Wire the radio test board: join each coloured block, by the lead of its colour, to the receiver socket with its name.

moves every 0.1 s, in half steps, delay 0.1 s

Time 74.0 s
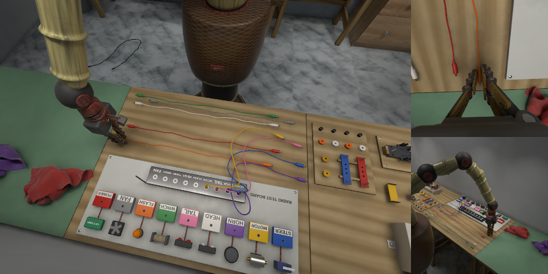C565 R417667329500600500480500402011e456511375

R537436485497510486500
R558430469494518474500
R580436458488526460500
R598446446481534450500
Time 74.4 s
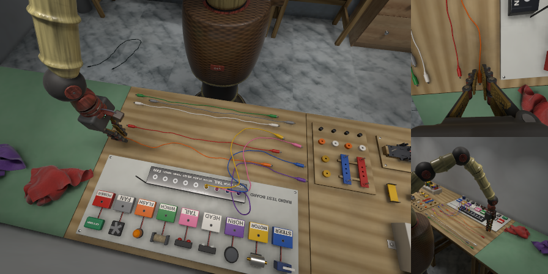C565 R424656326508600498474500403011e460504377

R610456440477538445500
R615460439471540443500
R615460436467542446500
R614466437465546452500
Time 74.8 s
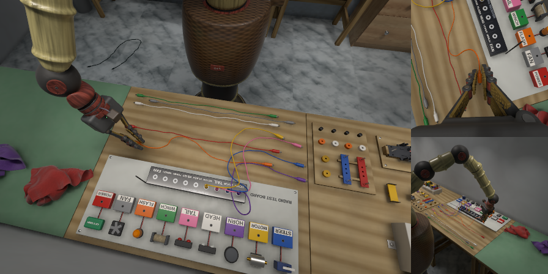C565 R445648314538590479451500413011e460502379

R614474438464548458500
R607482440465552466500
R600488443468552473500
R595494444469552478500
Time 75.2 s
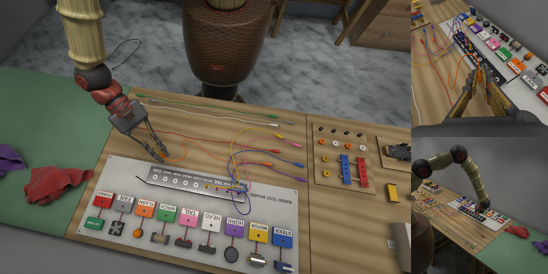C565 R466643301549568446426500433011e463503378

R594498445469552481500
R581510449471546485500
R565520452477536491500
R544532460483524496500
